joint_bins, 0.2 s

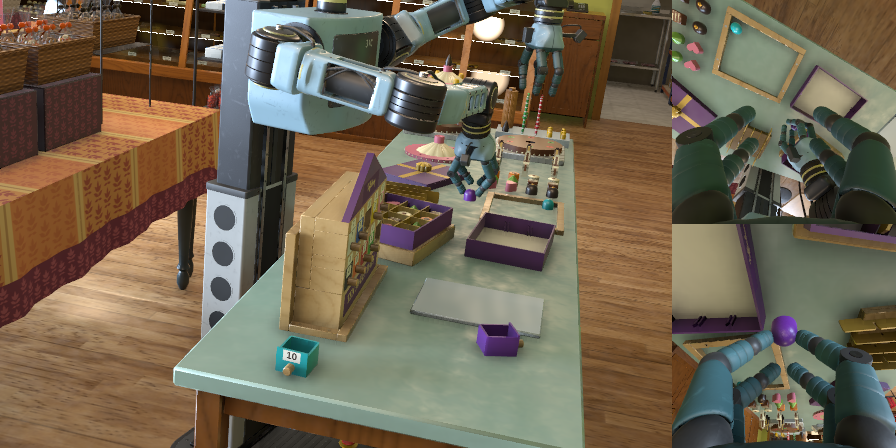R joints 82 -1 -93 92 -98 67 87, 344 181 100, -3 34 -94, -99 -12 -1, 19, tips 19 -17 131, 19 18 131, -19 11 129, -19 -11 129. L joints 134 61 -111 107 -66 101 -6, 424 279 318, 0 0 -100, 64 -77 0, 54, tips 19 36 131, 19 -35 131, -19 -35 131, -19 36 131. Torso joints 730. Base. Camera 900 -1552 582, -43 84 -32, 87 48 9

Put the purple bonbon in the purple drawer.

126 158 134 132 150 138 59 10 128 128 128 128 128 128 128 128 128 128 128 128 128 129 128 128 128 128 128 124 128 128 128 128 128 128 128 128 128 128 128 128 128 128 128 128
